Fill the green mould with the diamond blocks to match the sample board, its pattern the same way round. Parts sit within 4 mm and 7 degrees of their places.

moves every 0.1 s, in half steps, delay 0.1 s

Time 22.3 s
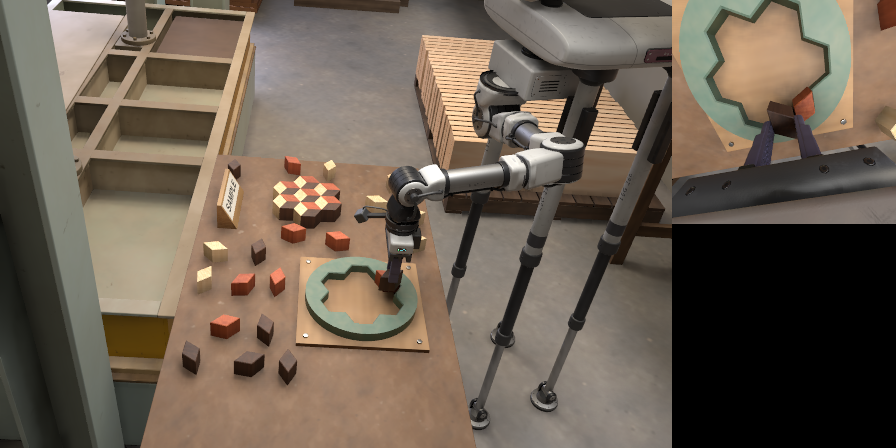C537 R549736520501600500502500600030e634672549

R500512503
R500510503
R500510503
R500512500
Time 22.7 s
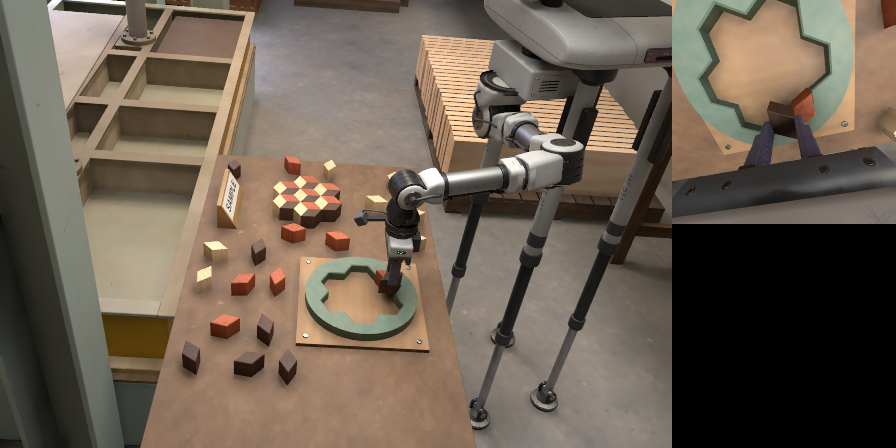C537 R549738521501600500502500600030e634673548

R498512499
R498510499
R498510499
R498510499
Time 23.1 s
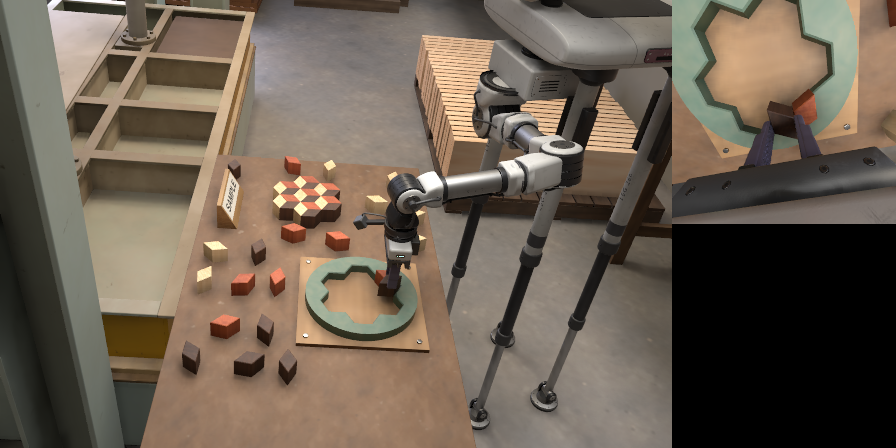C537 R549741521501600500502500600030e634674548

R498506499
R498502499500500497510
R500500500
R500500500500500500500
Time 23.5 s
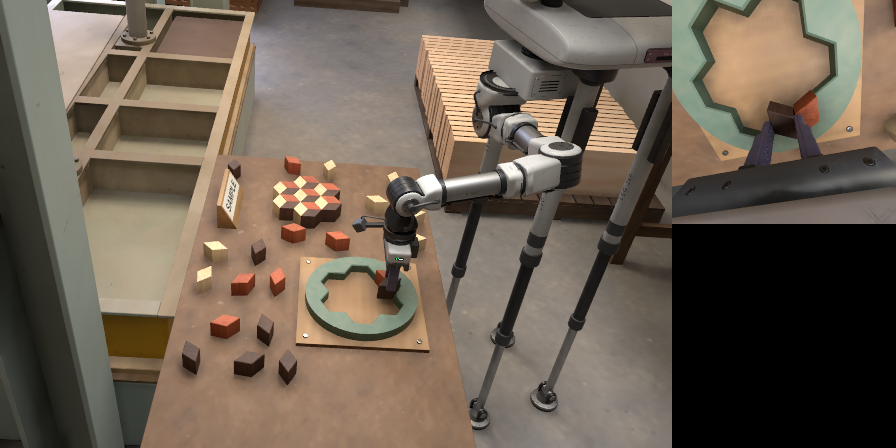C537 R548742520501600500502500600030e633674548

hold
hold
hold
hold
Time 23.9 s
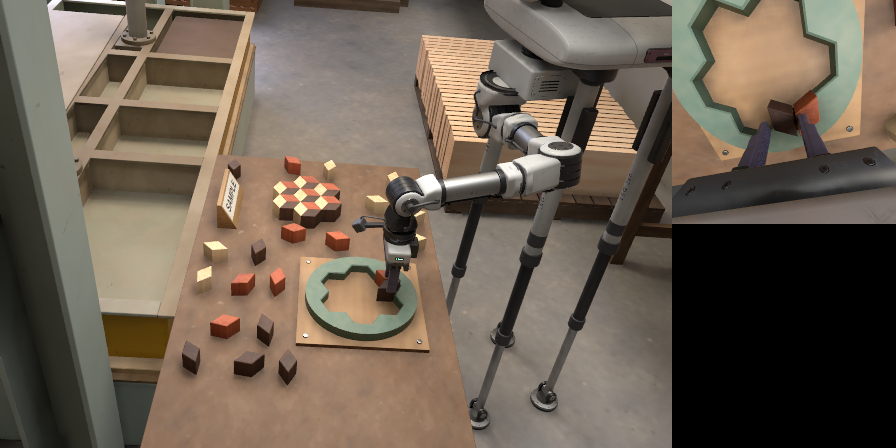C537 R548742520501600500502500600040e633674548

hold
R499492502
R496482505
R487468520500496500500
R476462542500494500510
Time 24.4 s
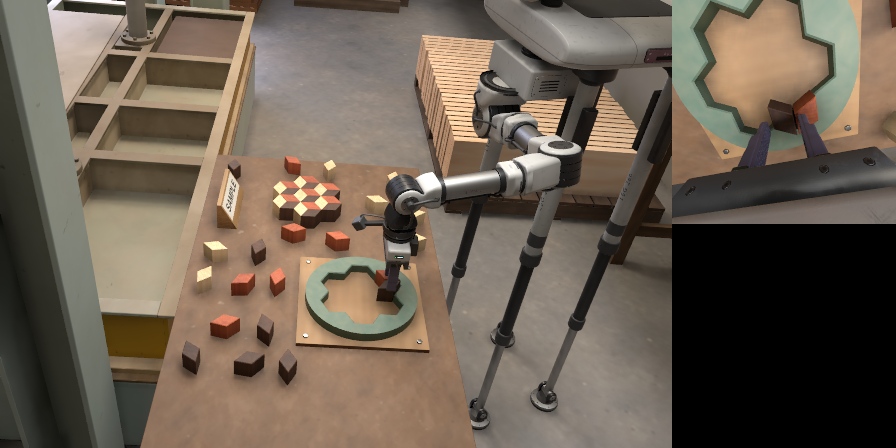C537 R548741521501600500502500600040e633673548

R459472567500492500500
R448488584500488500500
R441496593500484500500
R438498596500482500500
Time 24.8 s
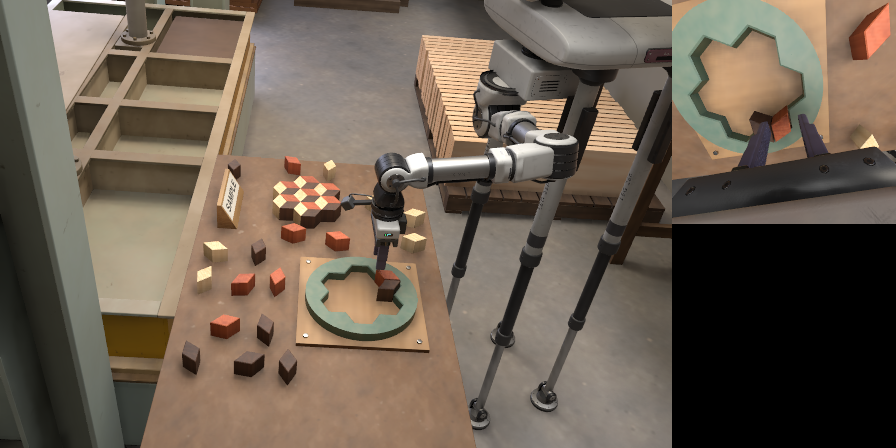C537 R541735533501600500495500600040e628669549

R439500599502484501500
R441504596502486501500
R445514589500488500500
R451522576500490500500
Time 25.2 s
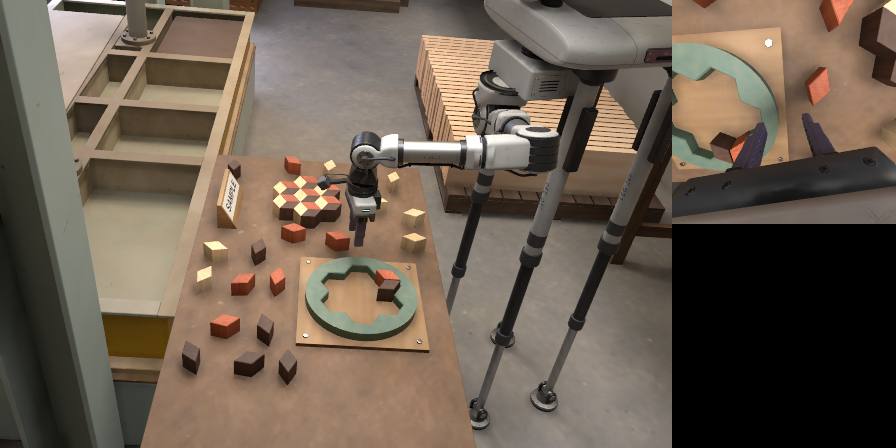C537 R528735553501600500484500599050e617666549

R467524553
R482518529502496501500
hold
R498502503
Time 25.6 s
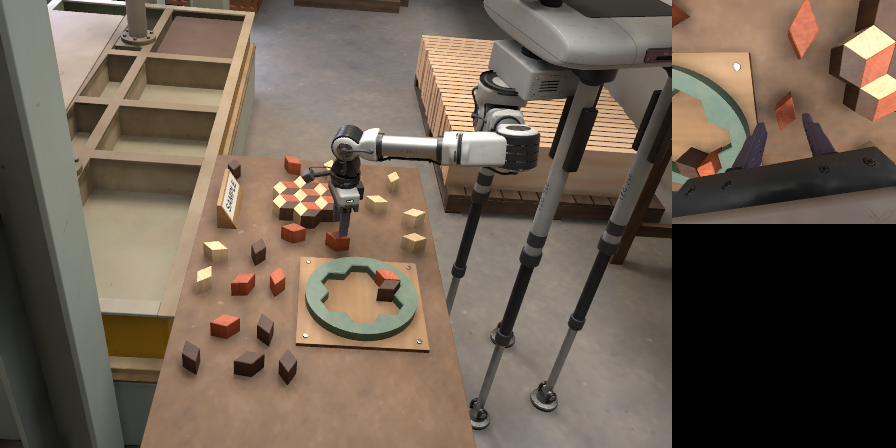C537 R521739565501600500478500598050e608667550

R500500500
hold
R500502500
R500510500
R501518498
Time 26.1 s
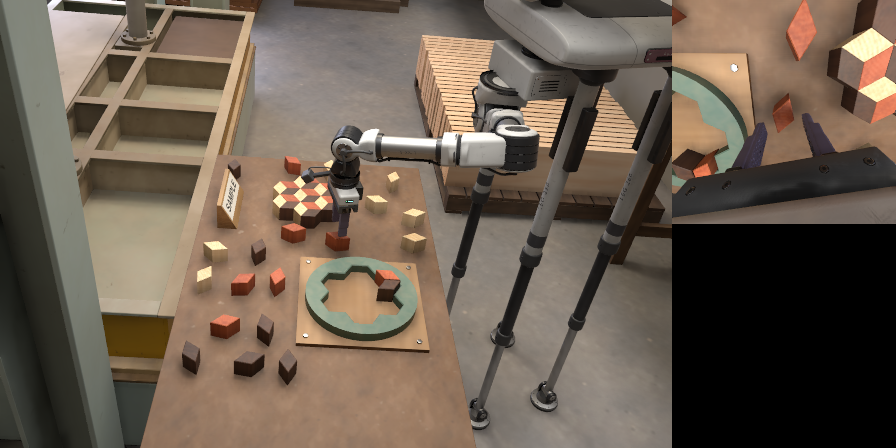C537 R521740566501600500478500598050e608668550

R501526498
R501530498
R498524499
R500514500
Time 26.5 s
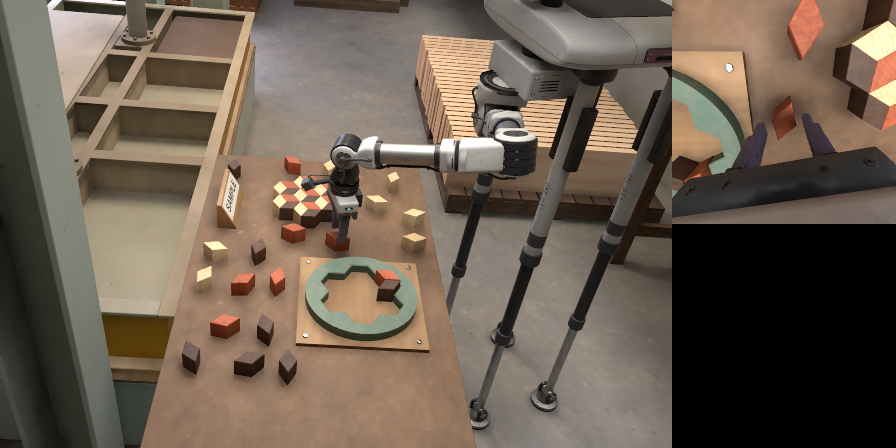C537 R521745565501600501478500598050e608670549

R500506500
hold
hold
R500500500498502499460
R500500500498502499460
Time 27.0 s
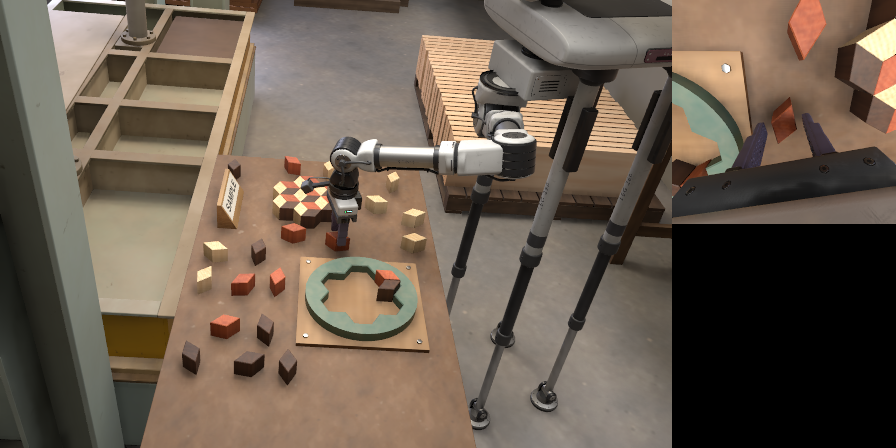C537 R521747565501600500478500598050e607671549

R500500500500500500460
hold
hold
R500500500500500500463
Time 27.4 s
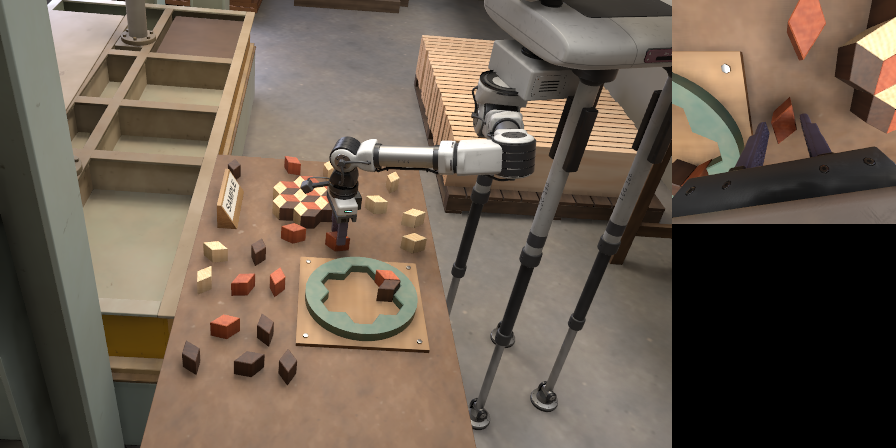C537 R521747565501600500479500598037e607671549

hold
hold
R500496500
R500484500
R502468497500502500500
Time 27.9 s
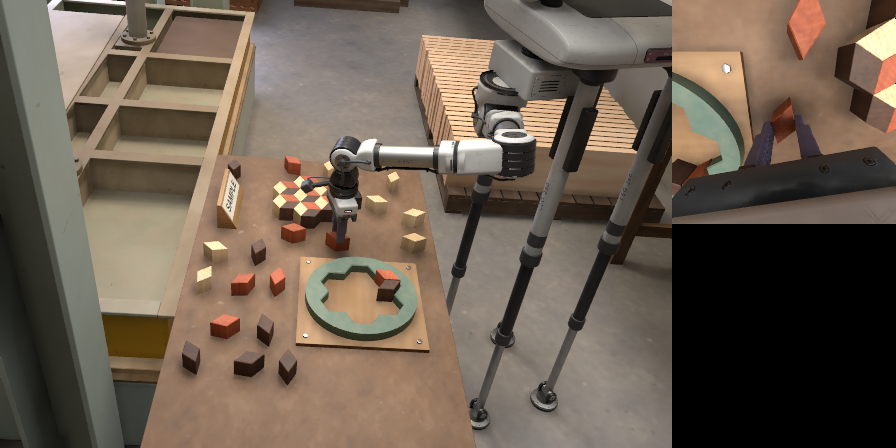C537 R521746565501600500479500598030e607671549

R507442488500504500500
R515422474500508500500
R528422451500512500500
R538436431500516500500
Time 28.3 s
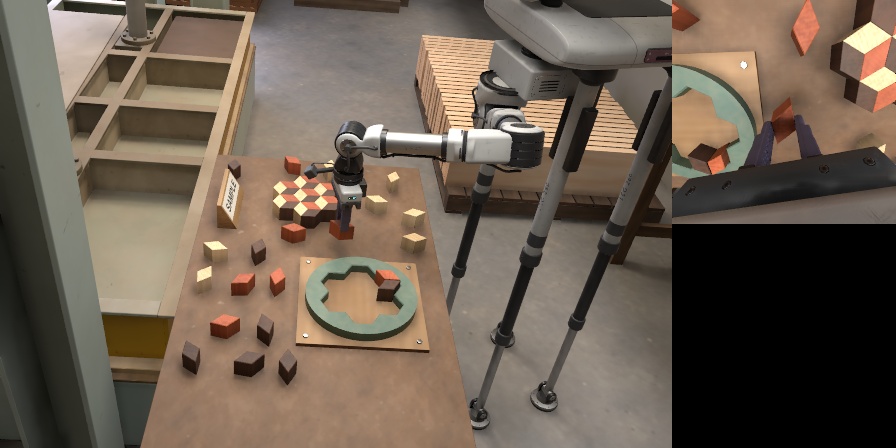C537 R523733561501600500483500599030e610666550

R546464417500520500500
R548490411500520500500
R544516420500516500500
R535530438500514500500
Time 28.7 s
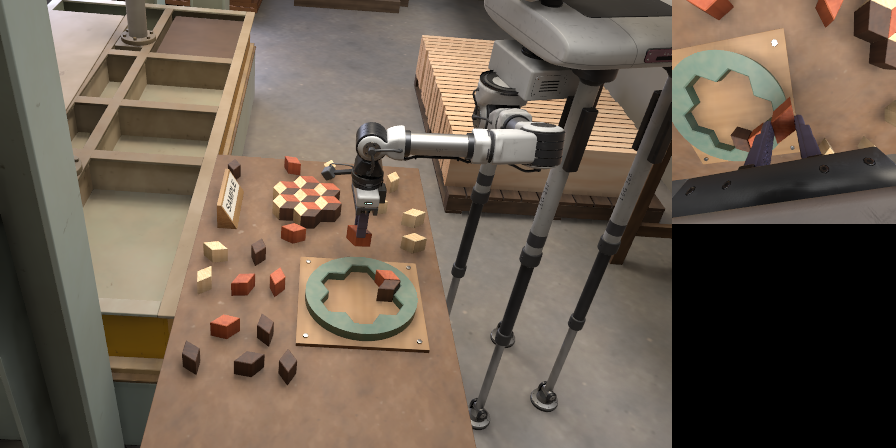C537 R532727544501600500496500600030e621664550

R521530463
R509520482498504499500
R503510492
hold
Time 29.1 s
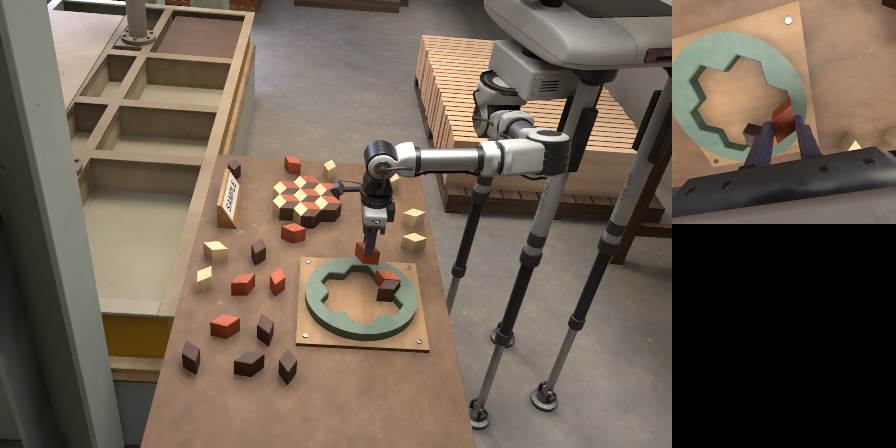C537 R536732537501600500502500600030e625668549

hold
hold
R499502502
R499506502500498500500
R500510500
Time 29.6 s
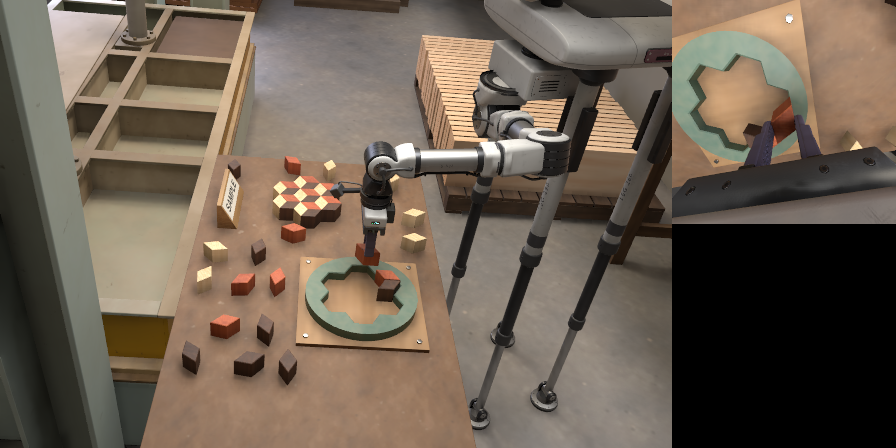C537 R536733537501600500502500600030e625668549

R500512500
R498512499
R498510499
R497510498
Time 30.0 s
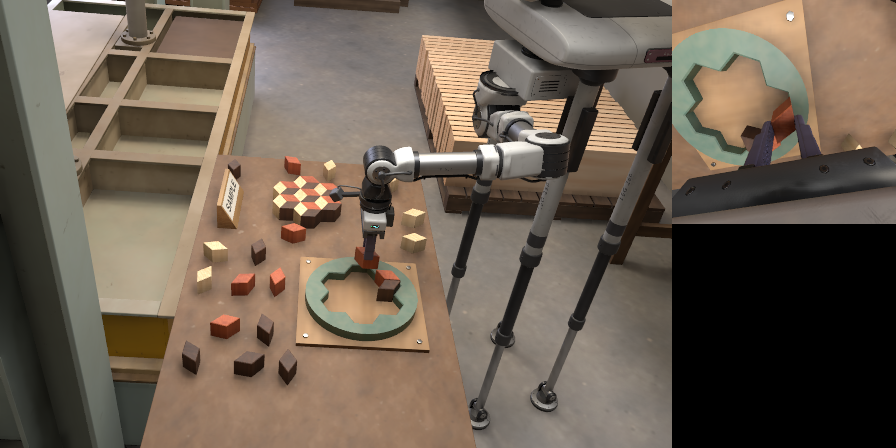C537 R536735537501600500501500600030e625669548

R497510498
R498510496
R500510497
R500510497
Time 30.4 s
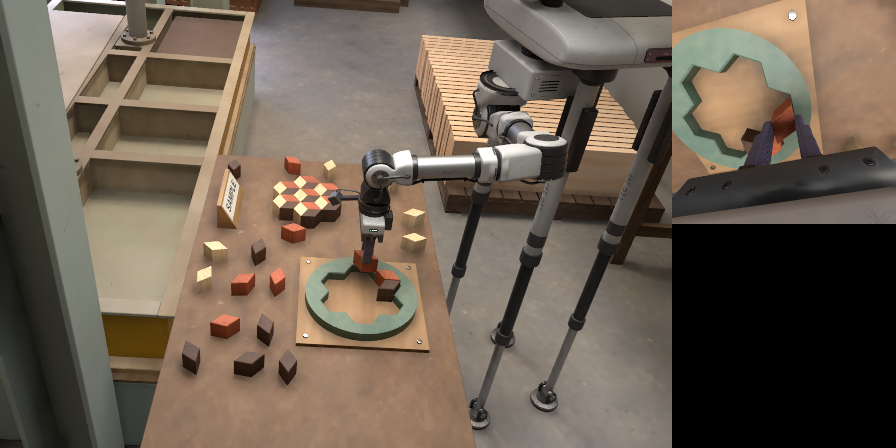C537 R535737536501600500501500600030e624670548

R498510499
R500510500
R500510500
R500510500
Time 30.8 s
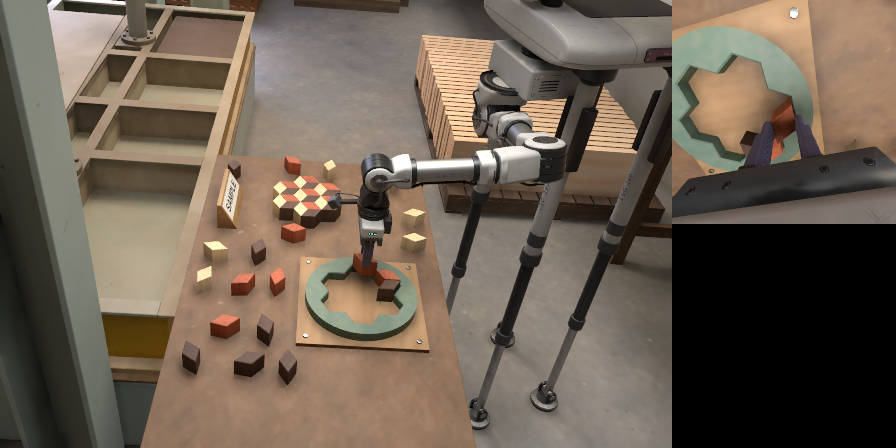C537 R535740536501600500501500600030e624671548

R500510500
R500512500
R501512498
R500510497
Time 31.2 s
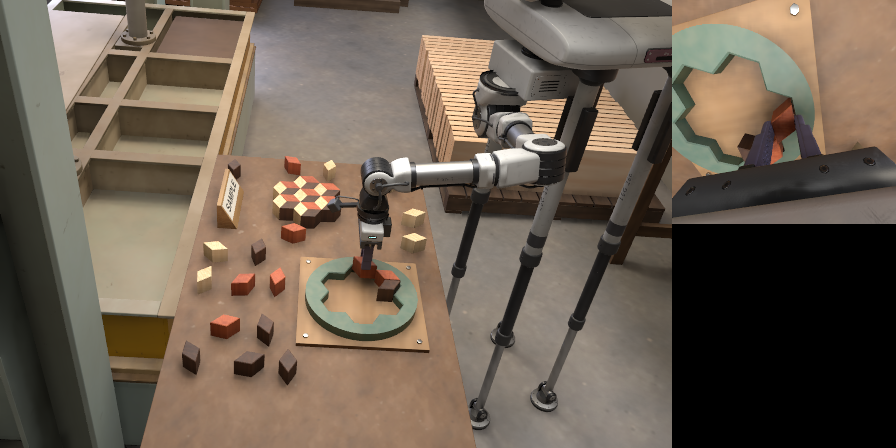C537 R535742536501600500501500600030e624673548

R500510497
R498508499
R500506500
R500502500500500500510
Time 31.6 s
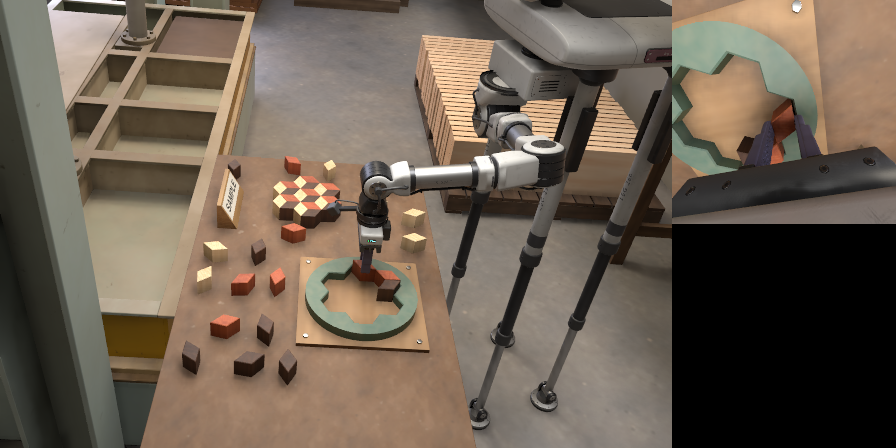C537 R535744536501600500501500600030e623674547

hold
R500500500
hold
hold
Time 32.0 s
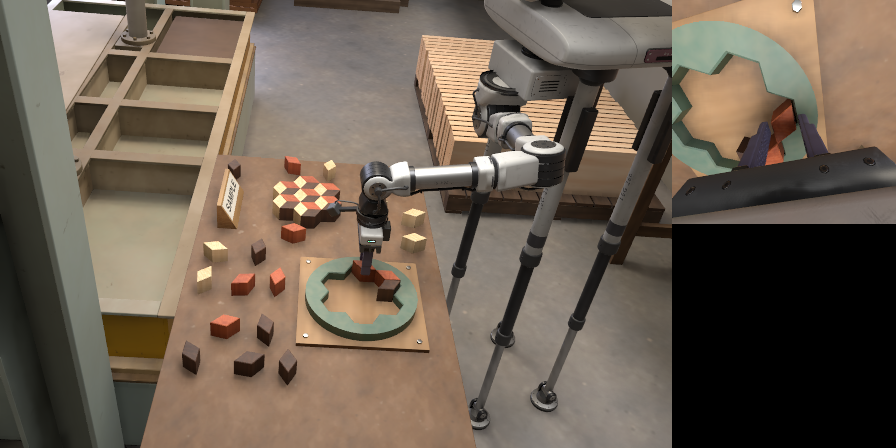C537 R535744536501600500501500600040e623674547

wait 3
R500490500
R502476504
R504460518500498500500
R506452538500496500510
R510464566500496500500
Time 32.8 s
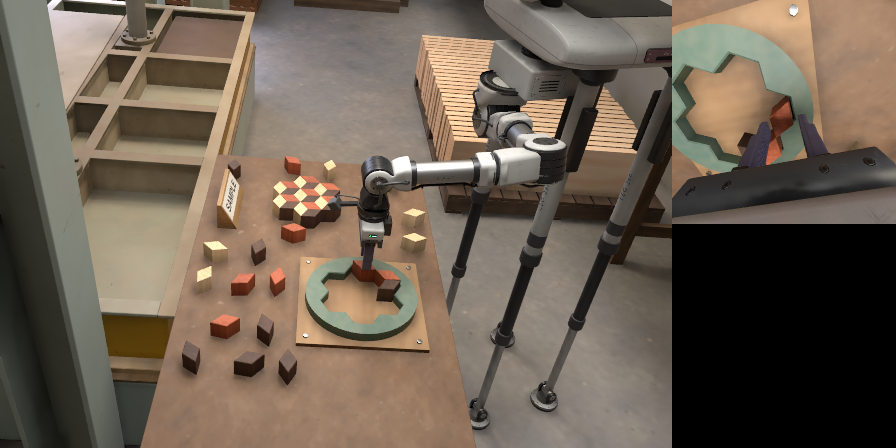C537 R536740537501600500500500600040e624671548

R515484589501496498500
R518496605501494498500
R519500610500492500500
R517500612500492500500
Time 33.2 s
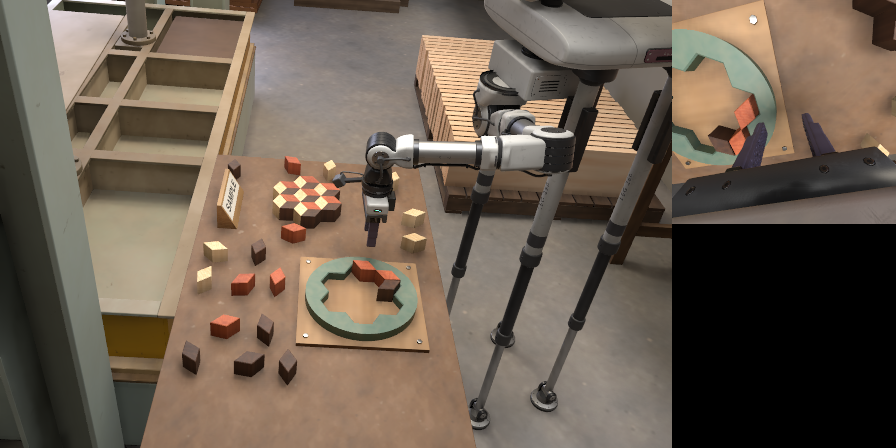C537 R539735554501600500497500600050e627666550

R516500613502492501500e498488503
R518500615502492501500e492494501
R519502613503492500500e480520493
R519502613501492498500e470518492
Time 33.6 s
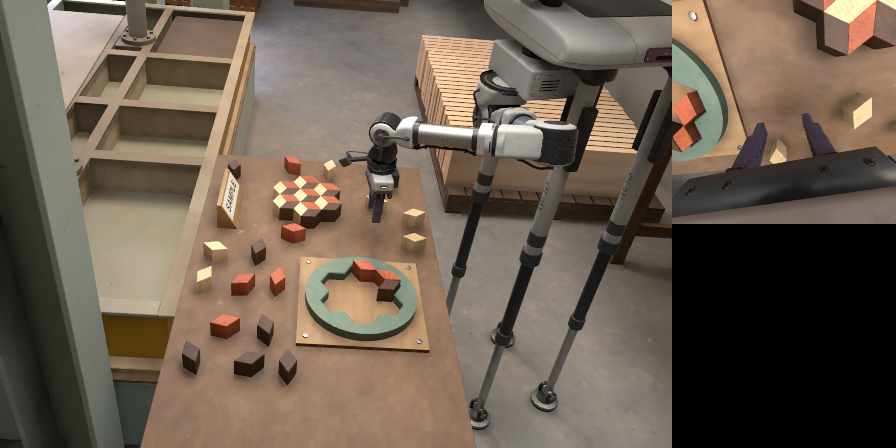C537 R542735578500600500491500600050e627663551

R517504609500494500500e461502498
R516512598500496500500
R512522580503496500500
R508524552
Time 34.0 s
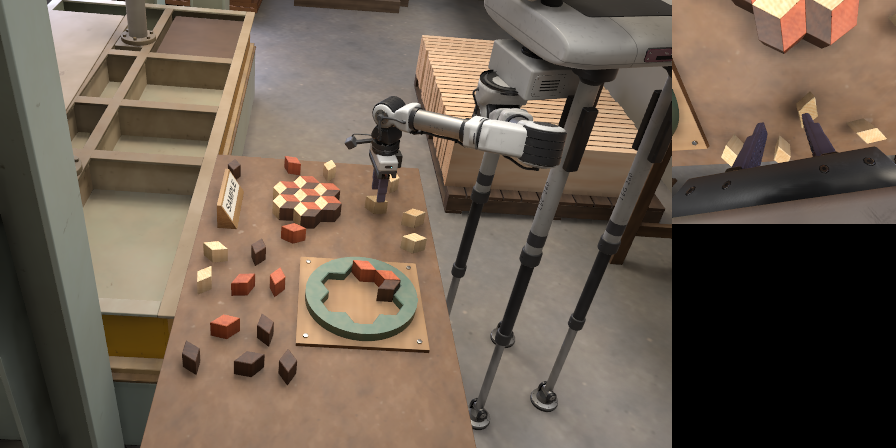C537 R547736600501600499486501599050e620664550

R505518526
R501510511500500500500
hold
hold
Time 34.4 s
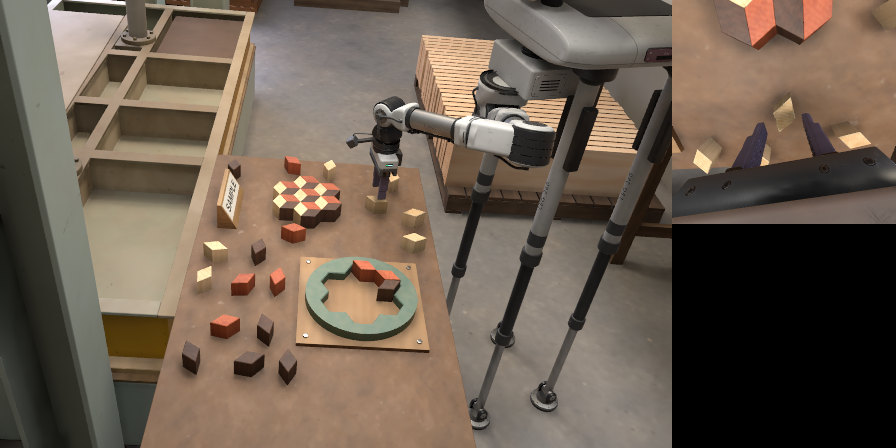C537 R548739608501600500485500599050e615664550

hold
hold
R500508500
R500520500
R500528500
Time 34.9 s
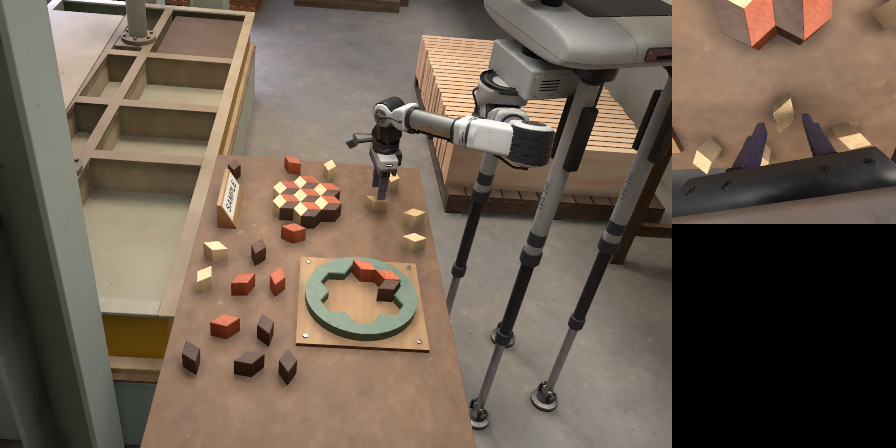C537 R548740608501600500485500599050e615664550

R498528499
R497520500
R500512500
R500506500
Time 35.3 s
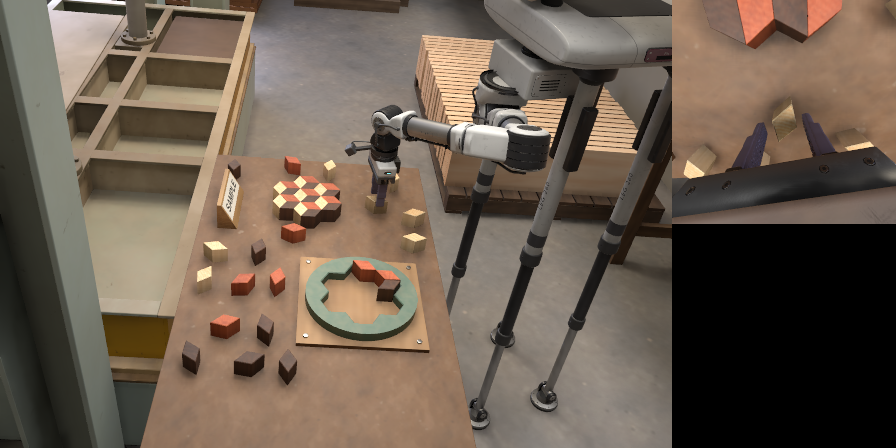C537 R548745608501600500485500599050e613666549

hold
hold
R500500500500500500460
R500500500500500500460
R500500500500500500460
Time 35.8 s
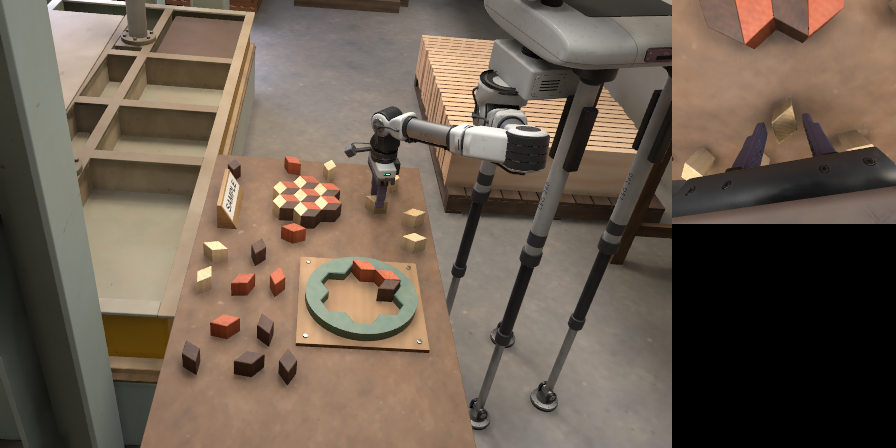C537 R548746608501600500485500599050e613667549

hold
R500500500500500500463
hold
R500498500
R500486500
